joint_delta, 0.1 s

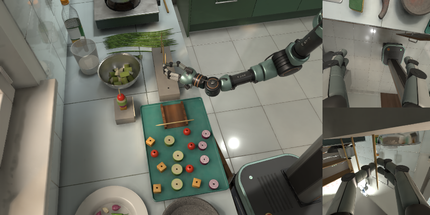R joints -1 17 80 -85 -45 17, 559 -523 110, 69 -72 1, 72 69 2, 1, tips 0 -10 146, 12 8 147, -12 8 147. L joints -21 136 122 -59 49 -61, 411 362 278, 0 0 -100, 0 -100 0, 126, tips 0 75 145, 12 -74 147, -12 -74 147. Torso joints 775. Base. Camera 768 300 1014, -12 -55 -82, -97 25 -3

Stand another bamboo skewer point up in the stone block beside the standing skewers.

R503497487487501514499t500506497i500495498m500495498 B500500500
